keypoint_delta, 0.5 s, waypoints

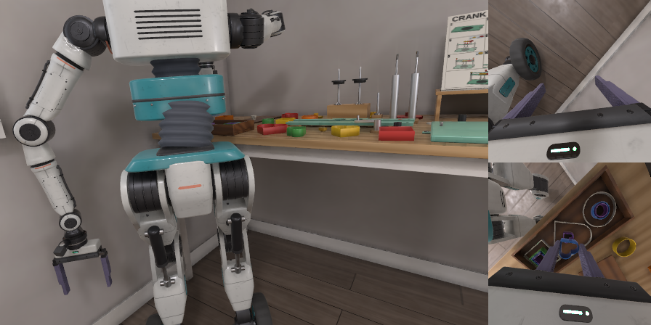R -152 73 1200, 0 100 0, -13 0 99, 47. L -597 628 807, 0 100 0, -98 0 -20, 128. Base. Camera 988, -2 26 97, 100 7 0

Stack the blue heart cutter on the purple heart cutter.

R490515494502500507495500496 L501500499 B500500500
